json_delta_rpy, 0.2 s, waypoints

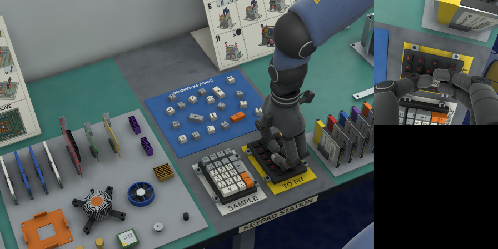R 614 -19 881, 0 0 -100, -96 -27 0, 4, tips 0 -17 159, 15 4 158, -15 15 161. Camera -237 438 1964, 67 -19 -72, -31 -95 -3

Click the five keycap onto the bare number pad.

{"arm": {"position": {"x": -0.4, "y": -0.2, "z": -4.3}, "rotation": {"roll": 0.0, "pitch": -0.1, "yaw": -0.4}, "grip": 0.00, "thumb": {"thumb_x": 0.0, "thumb_y": 3.6, "thumb_z": -2.1}, "index": {"index_x": 0.0, "index_y": 1.4, "index_z": 0.4}, "middle": {"middle_x": 0.0, "middle_y": -5.3, "middle_z": -2.4}}}
